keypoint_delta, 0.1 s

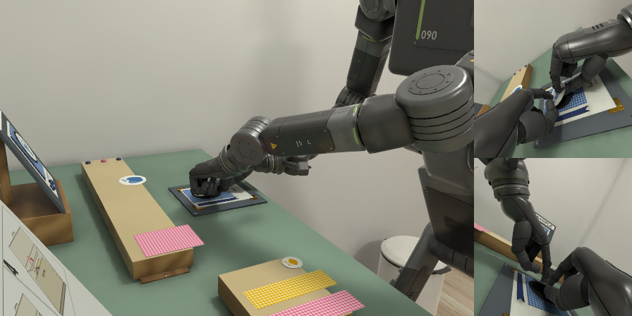R -39 374 913, -70 63 -33, -62 -77 -15, 0, tips 15 39 124, 17 52 125, 7 45 65, -10 42 57, -22 41 52. L -38 392 841, -9 99 10, 68 14 -72, 0, tips 33 -78 95, 28 -112 120, 5 -41 64, -10 -38 59, -22 -38 55. Base. Camera 402, 1 32 95, 100 -4 0

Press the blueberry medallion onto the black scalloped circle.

R500497500499501500499501500t500500500i500501500m500500500r500499500l500500500 L500505501502499497502500497t500500500i501503501m500500500r500500500l500500500 B500500500
